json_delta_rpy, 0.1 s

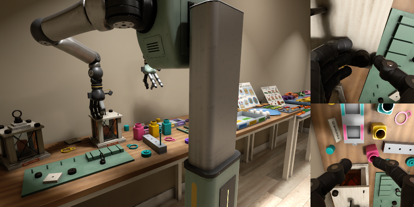R 478 -199 324, -1 0 -100, -100 7 1, 29, tips 0 -24 145, 23 102 129, 0 23 146, -23 101 131. L 515 146 189, 0 0 -100, -100 -2 0, 30, tips 0 25 145, 23 -22 146, 0 -23 146, -23 -22 146. Base. Camera -416 543 426, 74 -65 -18, -66 -75 -2

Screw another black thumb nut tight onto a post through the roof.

{"right": {"grip": 0.24}, "left": {"rotation": {"roll": 0.0, "pitch": 0.0, "yaw": 0.6}}}
